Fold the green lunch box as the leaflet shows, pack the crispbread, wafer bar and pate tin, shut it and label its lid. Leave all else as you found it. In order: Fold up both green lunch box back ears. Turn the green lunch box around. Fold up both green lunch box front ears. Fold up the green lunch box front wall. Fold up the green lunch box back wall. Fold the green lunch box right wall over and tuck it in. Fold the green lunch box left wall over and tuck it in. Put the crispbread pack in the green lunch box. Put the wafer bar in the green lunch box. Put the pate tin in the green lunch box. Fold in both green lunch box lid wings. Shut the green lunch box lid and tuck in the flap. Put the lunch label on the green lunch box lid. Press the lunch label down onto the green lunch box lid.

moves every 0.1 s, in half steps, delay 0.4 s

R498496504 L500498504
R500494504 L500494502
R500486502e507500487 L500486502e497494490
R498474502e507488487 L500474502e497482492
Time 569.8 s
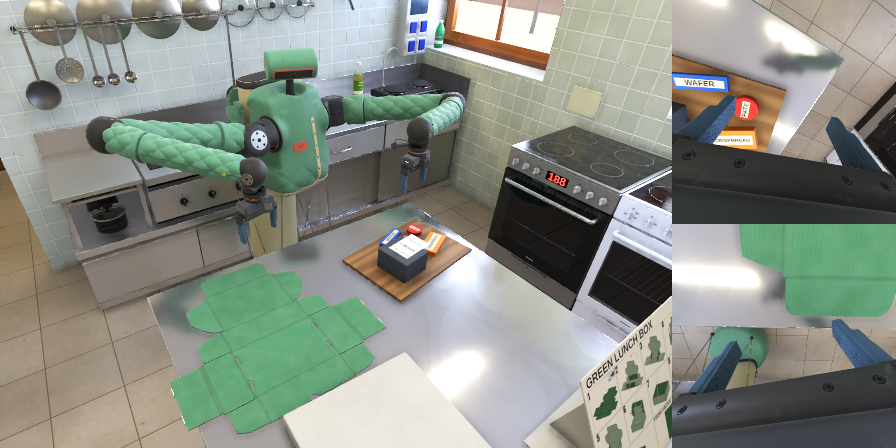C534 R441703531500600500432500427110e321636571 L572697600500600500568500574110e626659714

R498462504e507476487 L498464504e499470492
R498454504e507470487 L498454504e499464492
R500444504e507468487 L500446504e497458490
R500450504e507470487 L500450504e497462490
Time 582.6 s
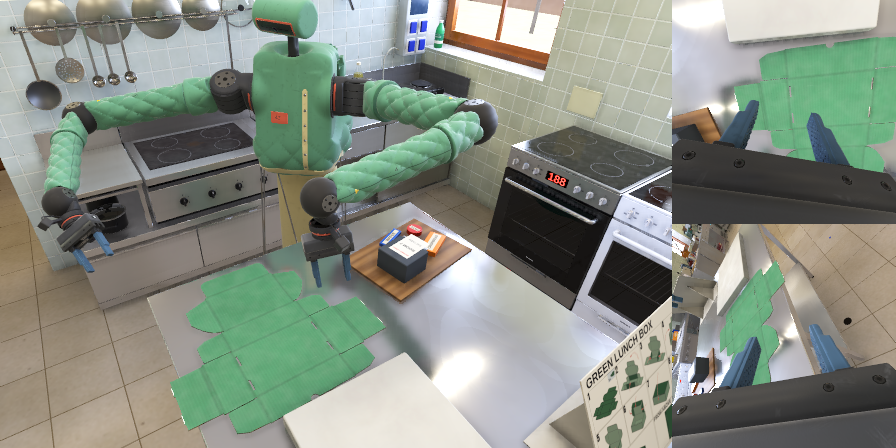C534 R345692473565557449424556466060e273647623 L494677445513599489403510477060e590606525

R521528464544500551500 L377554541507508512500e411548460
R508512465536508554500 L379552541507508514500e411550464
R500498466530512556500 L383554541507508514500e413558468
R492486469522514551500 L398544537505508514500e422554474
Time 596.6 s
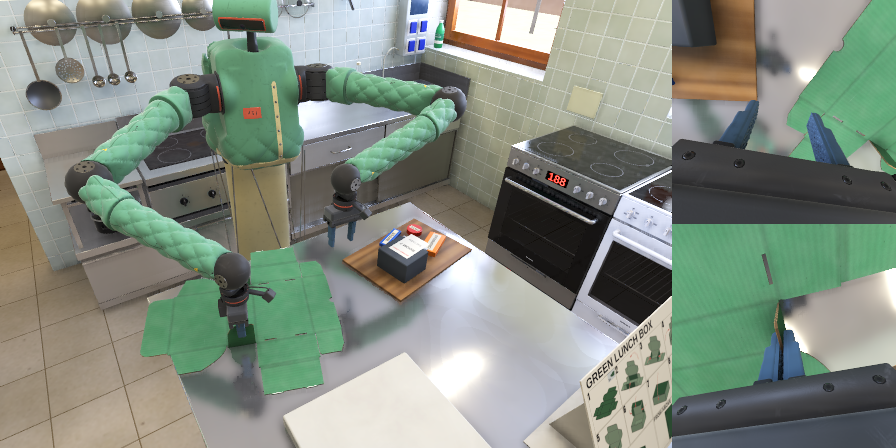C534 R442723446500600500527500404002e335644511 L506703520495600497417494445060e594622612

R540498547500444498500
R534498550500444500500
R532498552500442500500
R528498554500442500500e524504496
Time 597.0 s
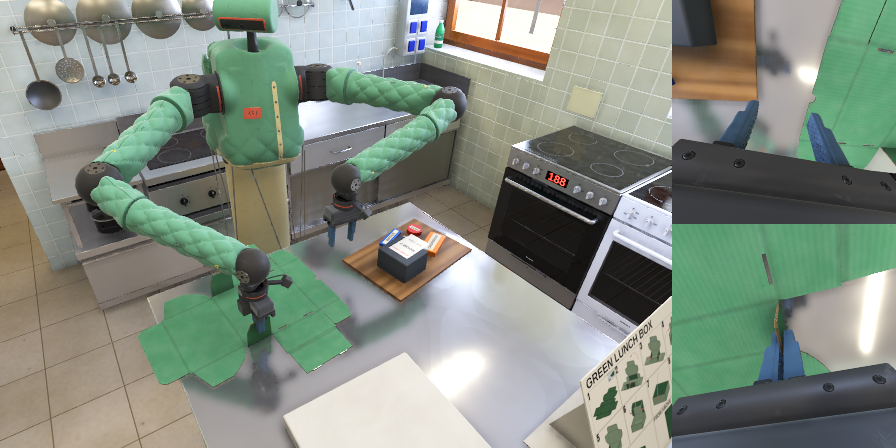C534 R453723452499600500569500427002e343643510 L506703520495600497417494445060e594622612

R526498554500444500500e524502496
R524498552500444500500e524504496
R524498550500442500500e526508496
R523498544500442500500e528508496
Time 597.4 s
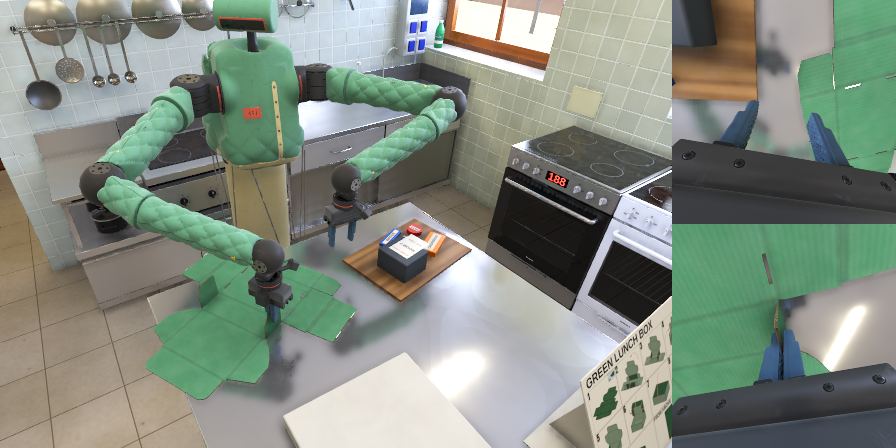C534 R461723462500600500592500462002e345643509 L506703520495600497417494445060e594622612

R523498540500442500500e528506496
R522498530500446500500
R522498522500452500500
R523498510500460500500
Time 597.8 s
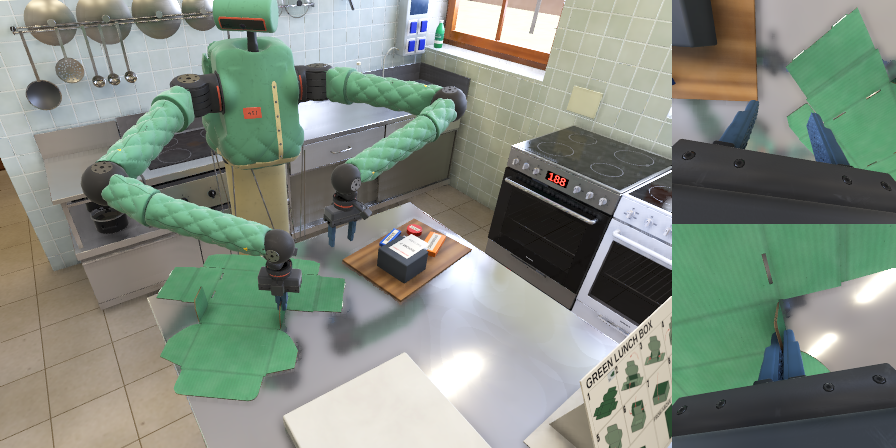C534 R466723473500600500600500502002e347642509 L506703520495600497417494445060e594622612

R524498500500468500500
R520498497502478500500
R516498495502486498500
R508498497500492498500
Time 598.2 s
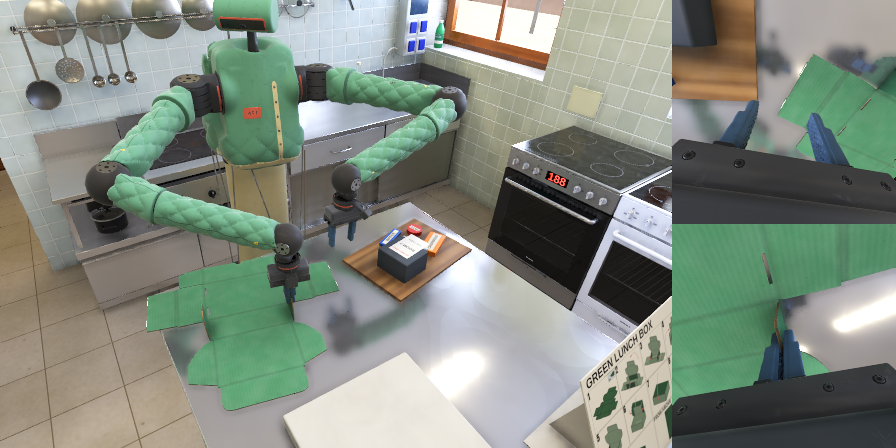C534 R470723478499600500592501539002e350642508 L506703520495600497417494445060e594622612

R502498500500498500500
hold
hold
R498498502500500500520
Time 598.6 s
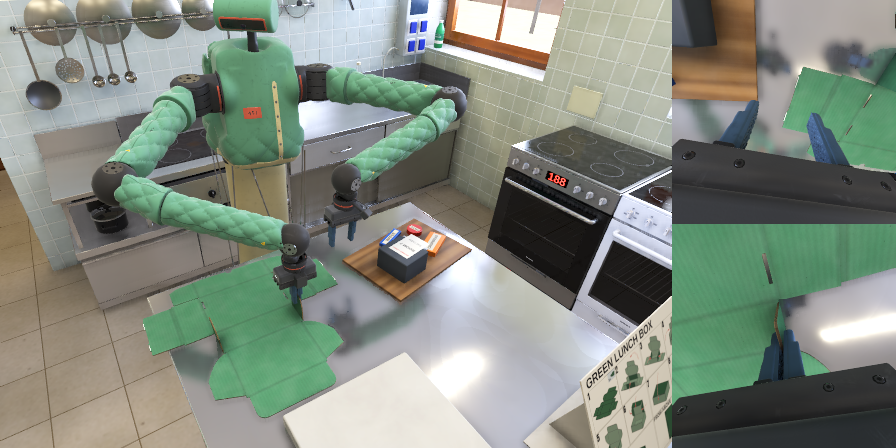C534 R474723477500600500586500552002e353643508 L506703520495600497417494445060e594622612

hold
hold
hold
hold
hold
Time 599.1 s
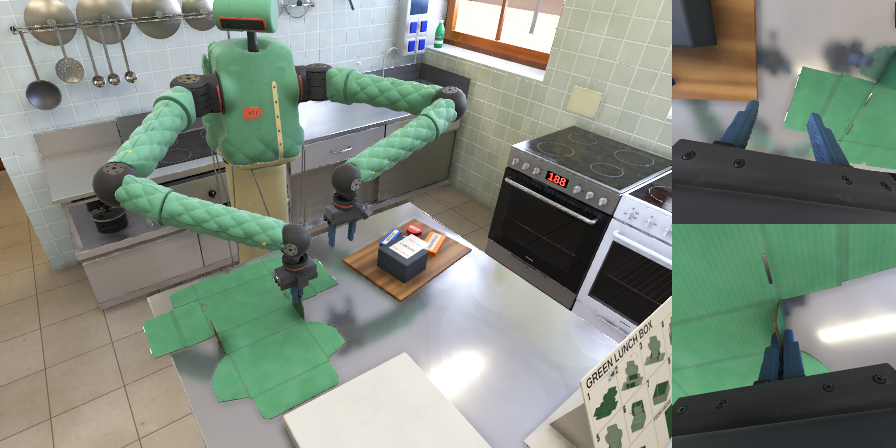C534 R475723477500600500585500552006e354643508 L506703520495600497417494445060e594622612

R500488502500500500508
R500476502
R500452502e510482497
R498426502e510466495
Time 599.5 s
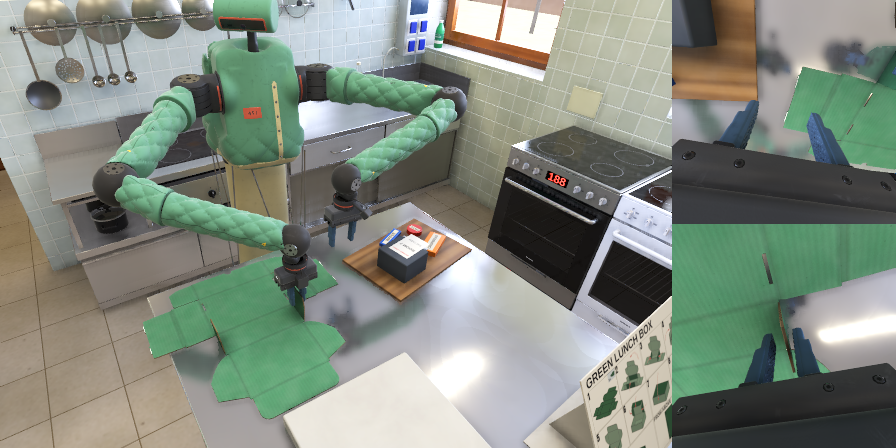C534 R474724477500600500585500552022e354643508 L506703520495600497417494445060e595622612

R476418496500518500500
R435438489500550500500
R400466479502580498500
R386488474502596498500e417502518
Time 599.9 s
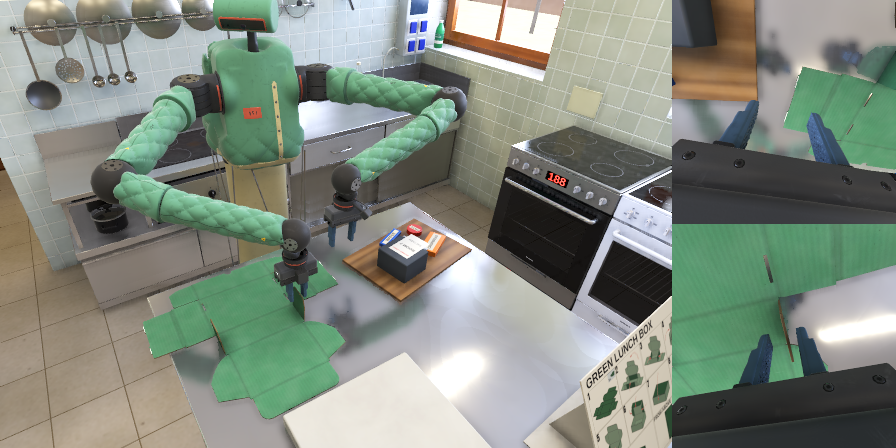C534 R475715477500600500585500552030e353638507 L506703520495600497417494445060e595622612

R382498473502604498530e415506522
R382500475502606500500e422508524
R384500476504604500500e420508528 L496502502
R388496476504604500500e424504530 L486508503
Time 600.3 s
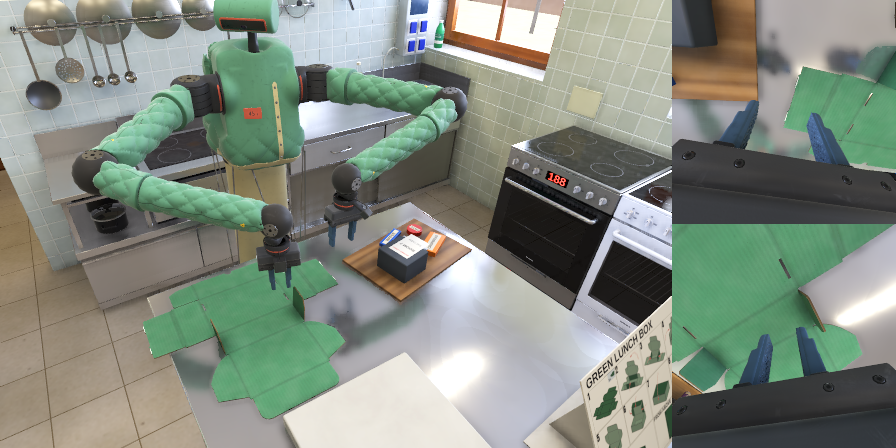C534 R458707473501600500600499506030e337634510 L506703520495600497417494445060e595622612

R386496474504606500500e428508531 L474518502500502500500
R386498474504606500500e436510531 L464524503
R384500474504606502500e438508533 L460530503500502500500
R386498474504604502500e442502532 L460532503
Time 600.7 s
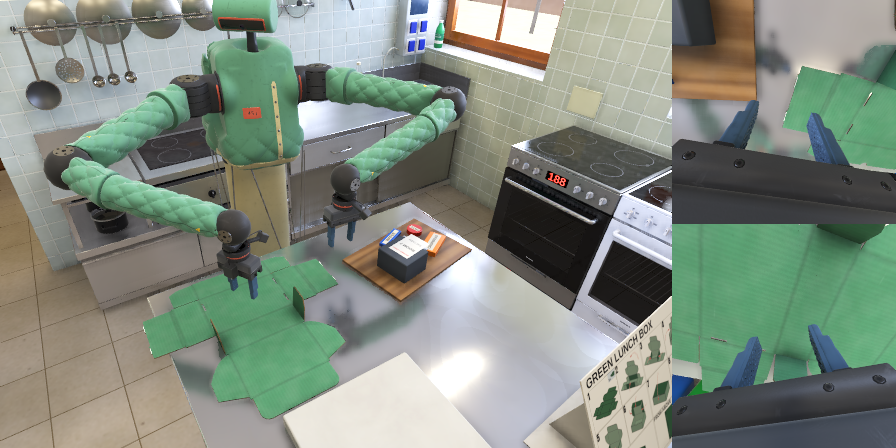C534 R434707467502600501577499436060e317634517 L504704520495600497417494445060e594622611

R386498476504604502500e444504534 L464536503500502500500
R388498476504604502500e448506534 L470540502
R388506476506608502500e452506534 L476544502
R398524477506604502500e462510529 L484548503498502500500
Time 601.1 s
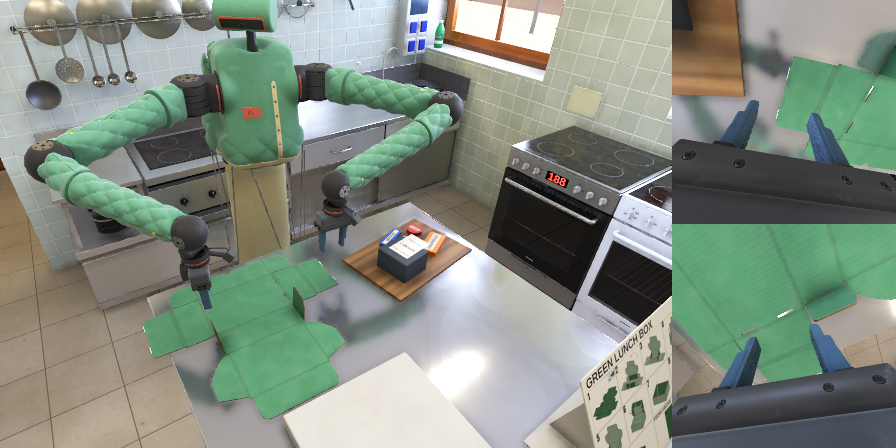C534 R410707461503600502512502401060e300634525 L496710520495600497416494446060e590625606

R418554482504592502500e481518515 L490550503
R447584486504578502500 L494550502
R473592492502552502500 L498544502500502500500
R488578497500524500500 L502536502
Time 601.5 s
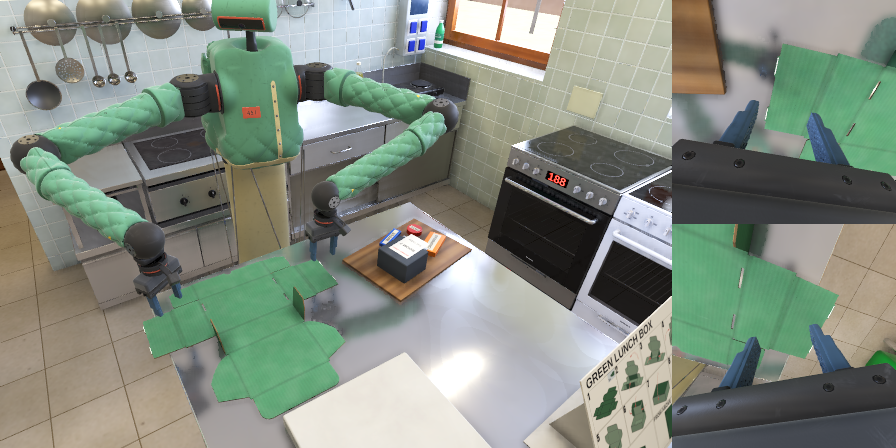C534 R387710455505600503441505419060e287635534 L491719520495600497415494447060e587630601

R496548500500506500500 L502522502
R498518502
hold
hold
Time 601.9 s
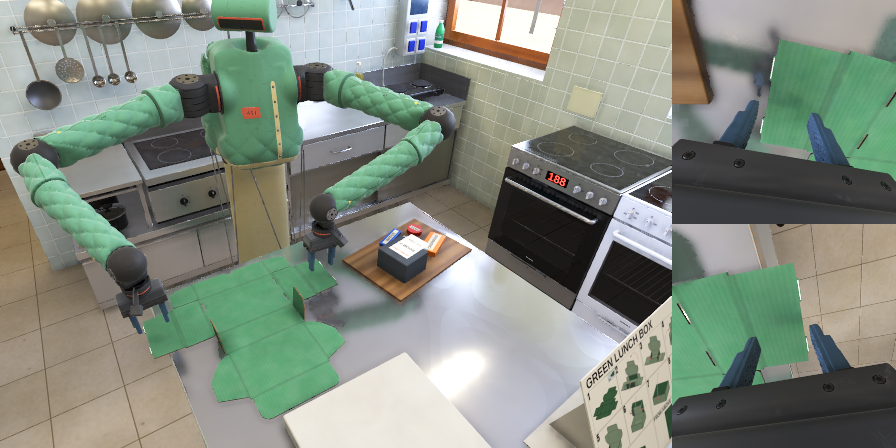C534 R379728453505600503414506449060e286640536 L490729520495600497415494448060e585636600

hold
hold
R506510502 L500514500
R508522503 L496526498
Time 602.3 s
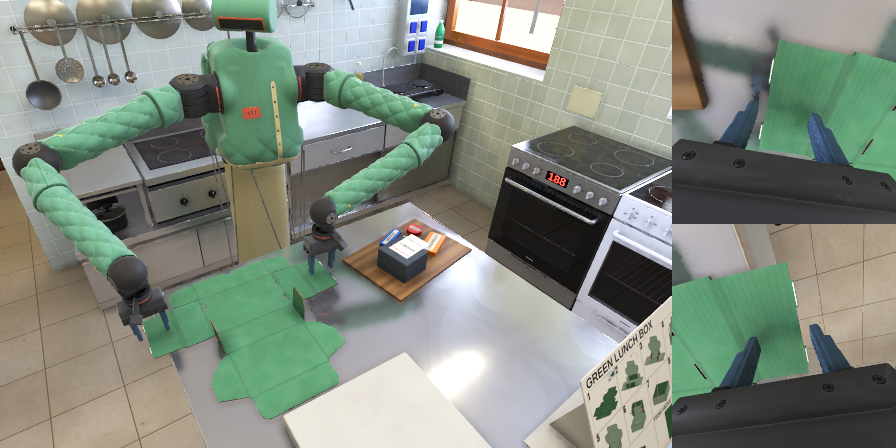C534 R378730453505600504414506449060e286641535 L490730520495600497415494448060e585637600

R513520507 L490522497
R515504509 L488504495e480508479
R515496511 L488500495e483506481
R511494509 L488498497e485504483
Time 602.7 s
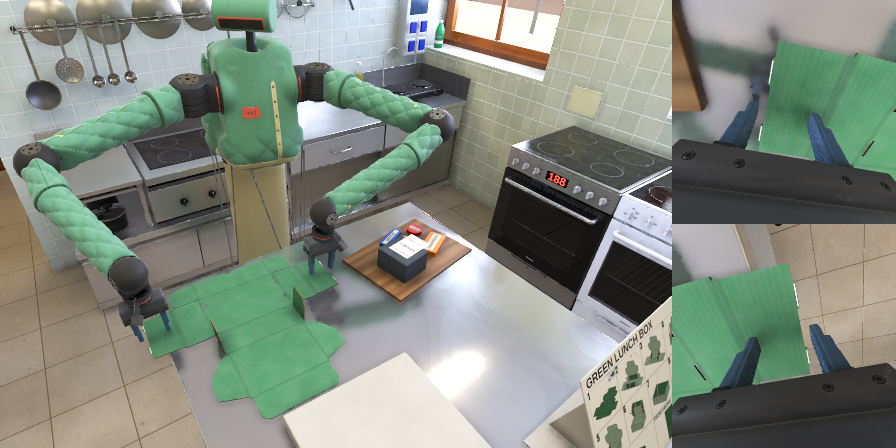C534 R379732453505600504415506448060e286642535 L490732520495600497415494448060e585637600

R509486507e515498489 L492490497e491502489
R509474507 L492478497e493498492
R517458511 L488460495
R523450518 L479448493
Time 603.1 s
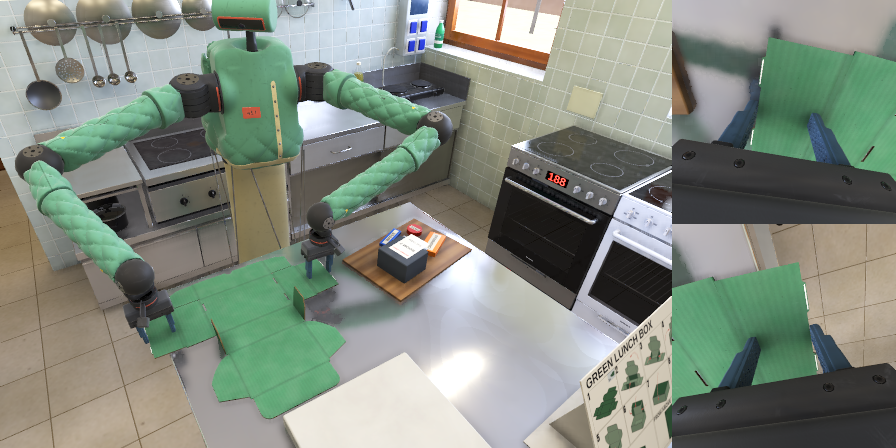C534 R381734454505600503415506448062e288643534 L488734519496600498415495448062e583638597

R534450524502498498507 L469446486498500504507
R540458525 L462456481
R542472525 L460470479
R536488521504500494500 L465484485
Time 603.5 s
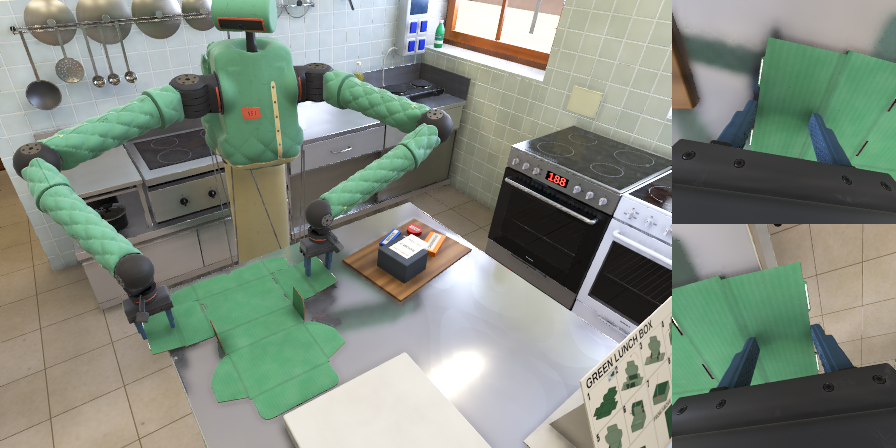C534 R382729454504600503414504449063e287641534 L487729518497600498415496448063e583636597

R500504504 L498502504
R463506493 L524506530
R458496531e473496520 L498498554e515500517
R474486582e458488533 L447488566
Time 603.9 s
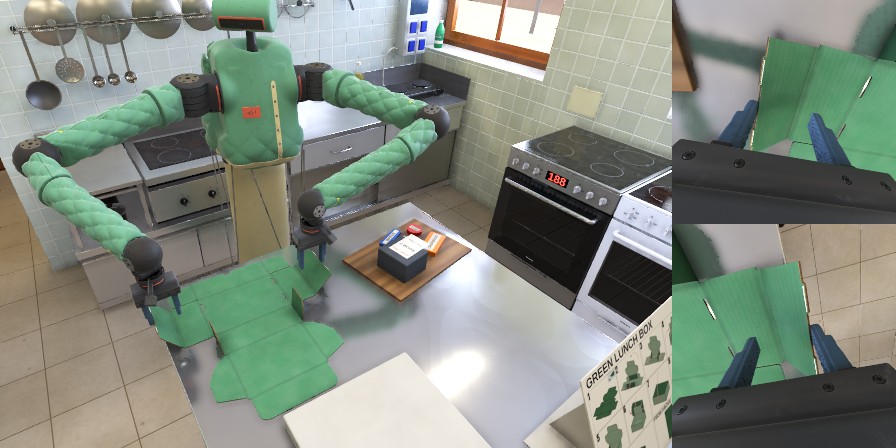C534 R388721458504600503415505448061e288639533 L481721514496600498415496448061e578632592

R482482612 L415484570
R486490609 L410492565
R497514602 L412514553
R508538588 L423538538
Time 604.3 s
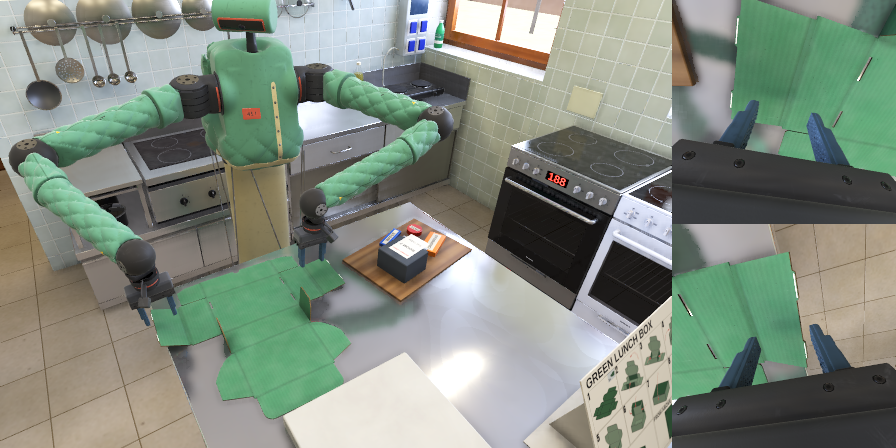C534 R382721464505600503414506448060e281637539 L479721523495600497415494448060e581632595

R516550561 L445550518
R516544533 L468546504e468530474
R511526515 L488526501
L498506502
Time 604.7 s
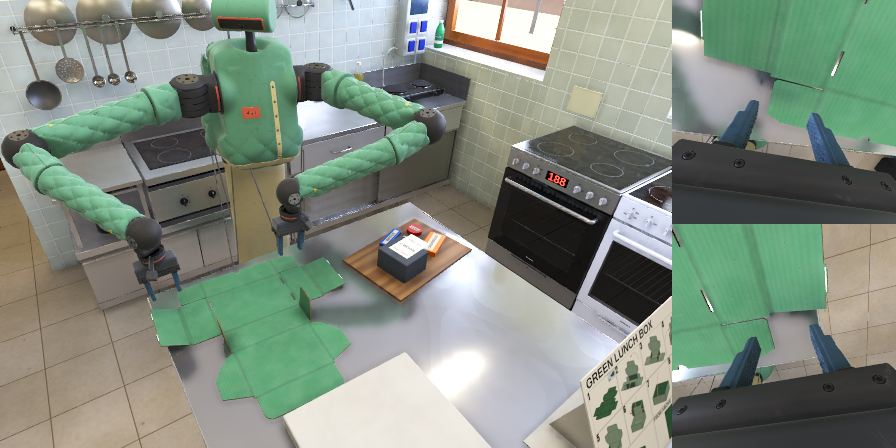C534 R381724485505600503415506448060e273638547 L461724534495600497415494448060e574636588

L500496504
hold
hold
hold
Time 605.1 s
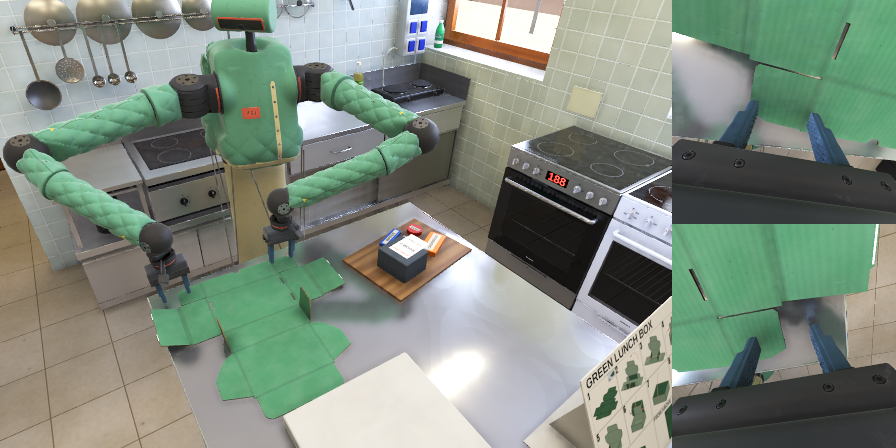C534 R383731488505600503415506448060e274640546 L456731533495600497415494448060e570639585

R502498500
R502498500
hold
hold
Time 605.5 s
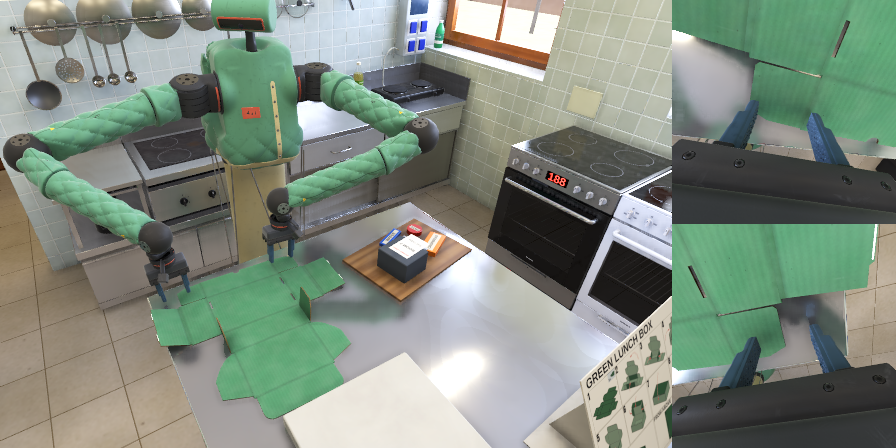C534 R382730489505600503415506448060e273640547 L456730534495600497415494448060e570639584

hold
R521500515500504500500 L524502504498504500500
R538506525500506500500e528508474 L544506503500508500500
R536512523 L536514501
R519516513500502500500 L510518499
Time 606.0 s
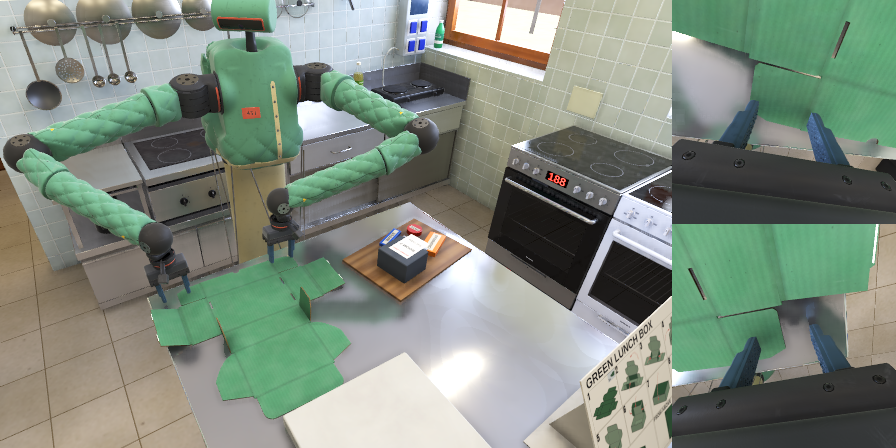C534 R383730488505600503415506448060e273640546 L456730534495600497415494448060e570639585

R511514509 L492514497
R513504509 L484502495
R513500509 L486500495
R513498509 L490498497
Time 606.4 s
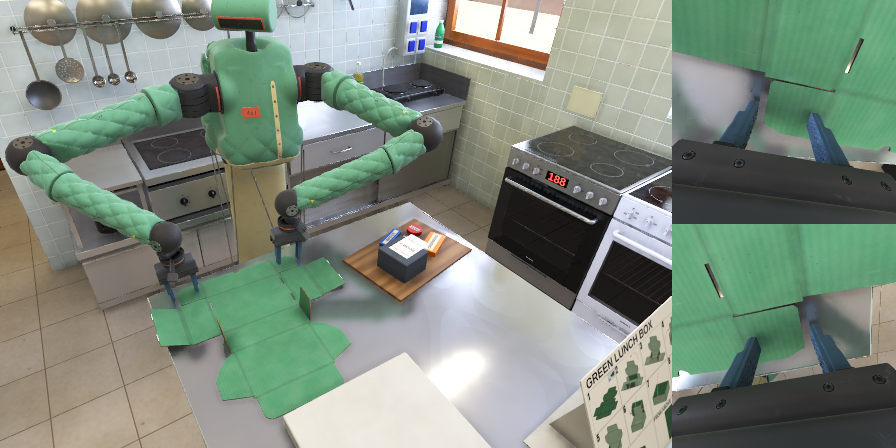C534 R389733492505600503413506451060e276641544 L462733534494600497413494451060e573640588

R511488509 L496488498
R513476509 L494476498
R523452514 L483452493
R527438518502500496500 L475436490496500504500
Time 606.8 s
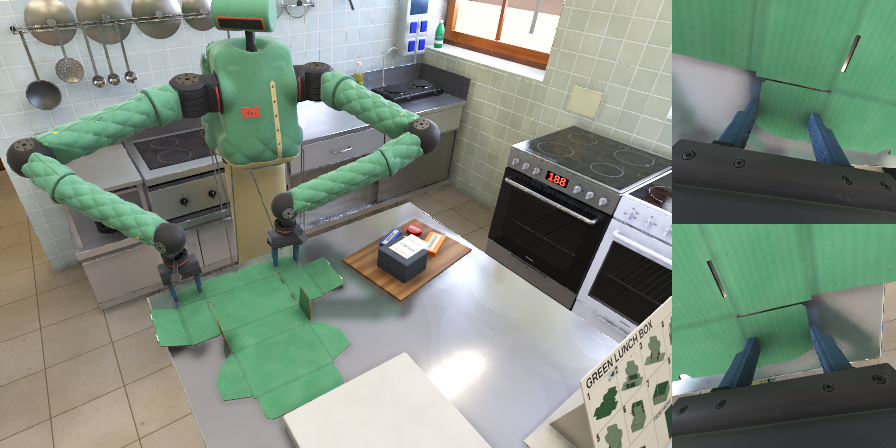C534 R390734493504600503413505451062e278642543 L460734532496600498413495451061e571640586

R504458506505500488500 L496456502493500511500
R473494488511500481500 L528494520489500519500e554514550
R456526477513500479500 L548528529487500521500
R467534482509500481500 L540536521489500519500
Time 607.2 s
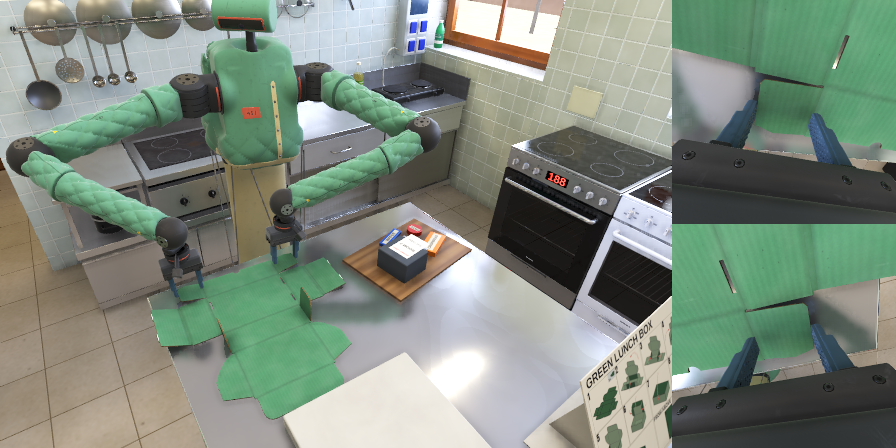C534 R392726494504600502413504451064e277640543 L459726531496600498413496451063e570636585

R496530500505500490500e502506498 L506532506495500512500
R523516514502500496500 L475518488
R534504520 L465506483
R527498518500500498500 L471498486498500500500
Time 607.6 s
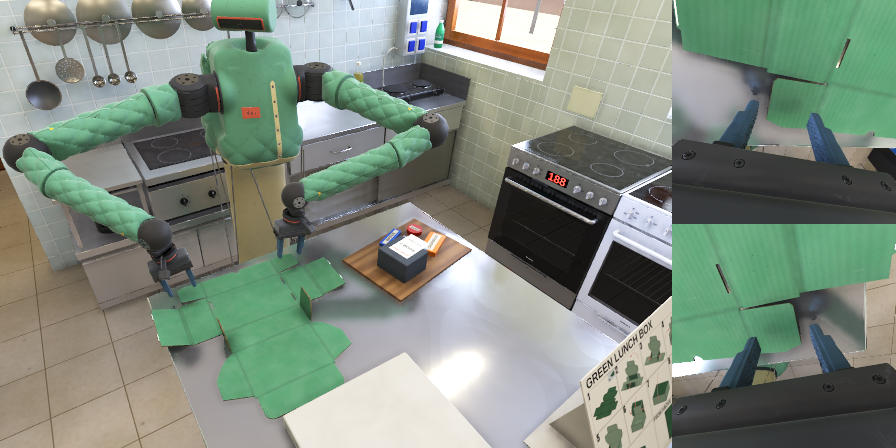C534 R386729491516598509414519452060e272641548 L465729535484598491414482452060e582641596

R519480513505500490500 L483480493493500511500
R517464513511500481500 L488464497487500519500
R530454520511500481500 L477454492487500521500
R542454525507500485500 L463456483493500515500
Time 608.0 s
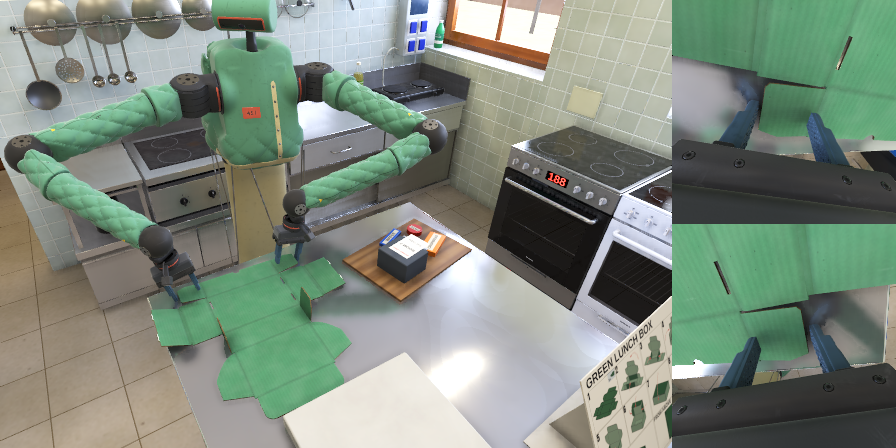C534 R390732493518598510415521452060e273641547 L460732532482598490415479452060e579644594

R554464530 L448462472497500508500
R561470534 L437470466e450494449
R565484537502500496500 L435484467498500504500
R561500536504500496500 L442500470496500504500
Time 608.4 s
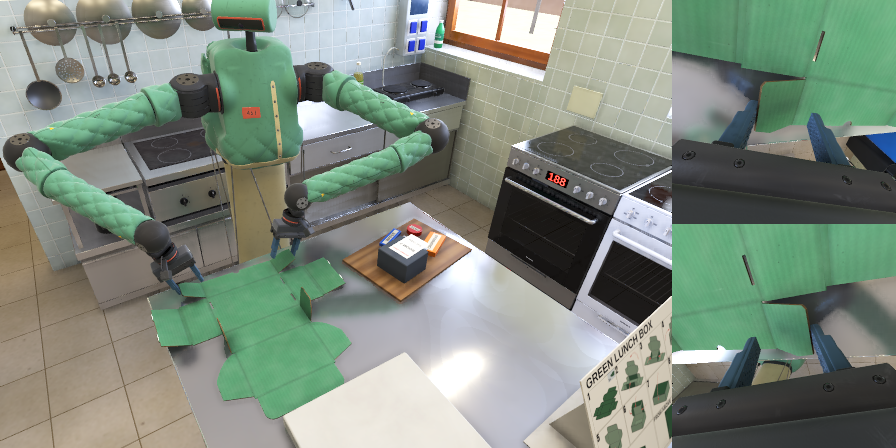C534 R395724496528595516417532454061e272640548 L456724530472595484418467453060e581644596

R555518534504500496500e534516469 L448518476496500504500
R546530527502500496500 L459530481496500504500
R529534518 L473534490
R519532513 L484532495
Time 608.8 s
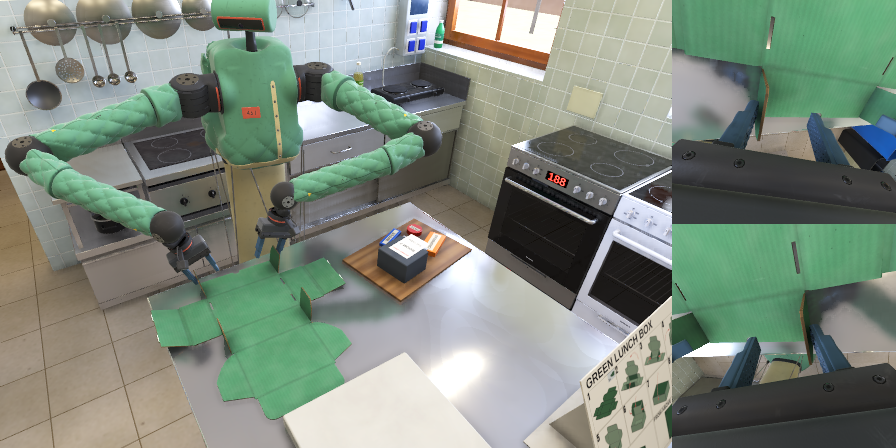C534 R407721502531594517418535454061e277642543 L443721523469594483419465454060e571644587

R507520508 L494520498
R500506504 L500506502
R490482497498500502500 L513480507502500498500
R477460490496500506500 L525458514504500494500
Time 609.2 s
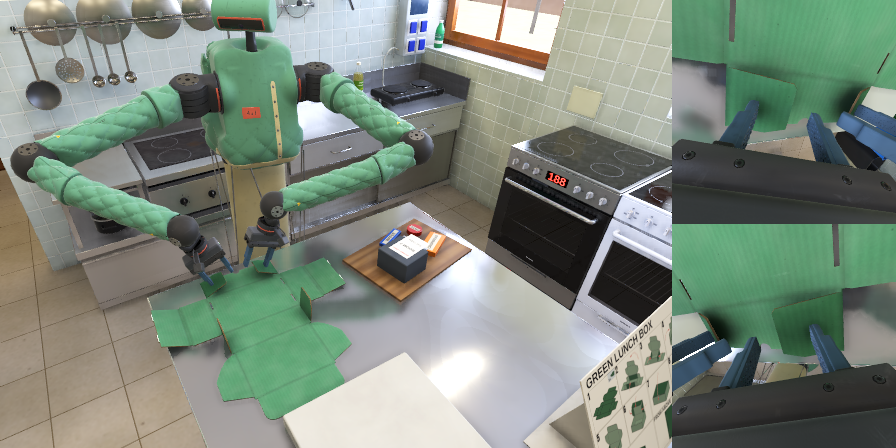C534 R414728506532593518419537455060e282645540 L437728519468593482419463454059e566650583

R458444479493500513500 L544444525507500487500e518448505
R450448472489500519480 L557450536507500479492e514440503
R465468458489500521500 L559474536498496466500e499442492
R490492449489500521500 L550500530485494457470e478448478
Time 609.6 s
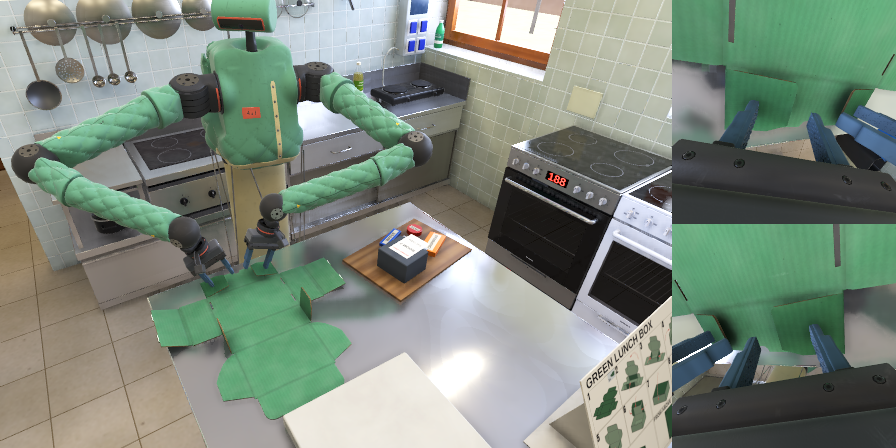C534 R412726505530594517418535454060e280643540 L439725520470594483418465454060e567647583

R508510443489500519500 L533520516466492452500
R512514445489500519500 L516522503453494455500
R508520449489500519500e553502458 L506522500447494458500
R509520455489500519500 L504516502443496456500
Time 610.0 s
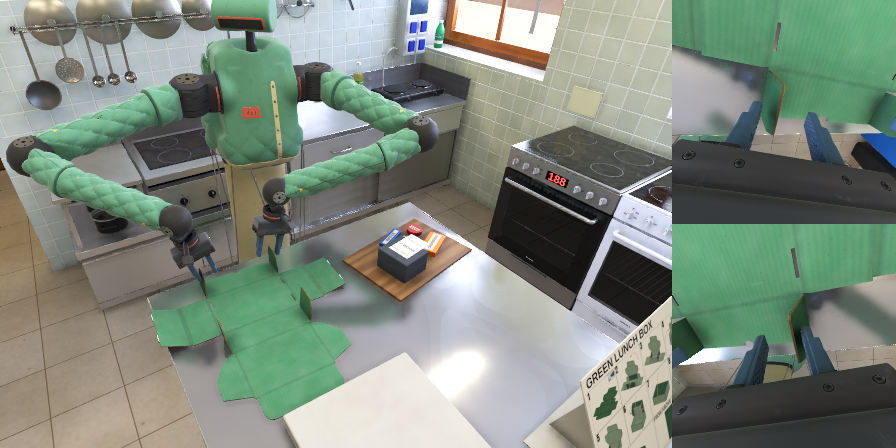C534 R405719497518598510415521452040e281640539 L449720527490598481414482452032e568635583

R508520467491500515500 L502514504443496456500
R507518479493500511500 L500512504443494456500
R503510492 L500508504453494463500
R502502498498500502500 L500504504466496474488
